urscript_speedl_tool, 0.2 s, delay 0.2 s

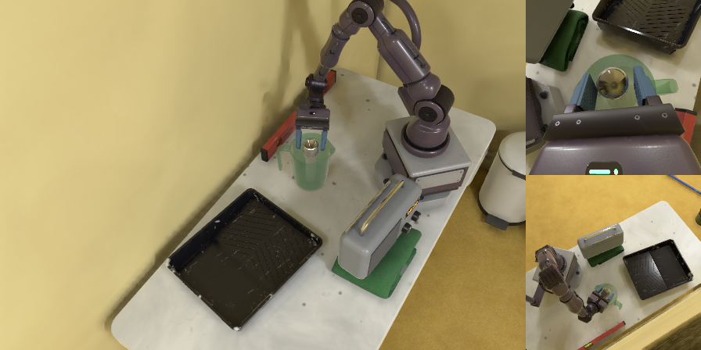R 54 1042 931, -14 55 -83, -99 0 17, 58. Camera 1944, -6 78 62, 100 8 0

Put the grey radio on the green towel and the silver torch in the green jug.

speedl(in_tool([0.101, -0.002, -0.121, 0.00, 0.00, 0.00]), a=5)
rq_move(96)
